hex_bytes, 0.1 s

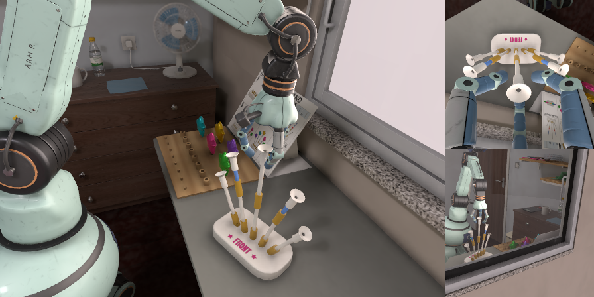R 101 346 498, -5 100 2, -22 -3 97, 42, tips 0 -29 146, 25 15 146, -25 15 146. Base. Camera 652, 2 56 83, 100 -3 0

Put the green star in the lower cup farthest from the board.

80080477A800800800AE98007D480082080F8007DB813800800800800
